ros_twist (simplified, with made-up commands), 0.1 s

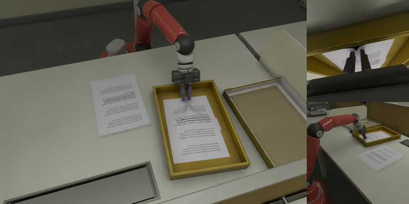R 517 -389 26, 31 -39 -87, 78 62 0, 15. Camera 682 -983 762, -30 54 -79, 88 48 0

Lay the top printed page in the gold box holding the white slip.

twist: {linear: {x: 0.000, y: 0.000, z: 0.000}, angular: {x: 0.00, y: 0.00, z: 0.00}}
gripper: {position: 0.025}
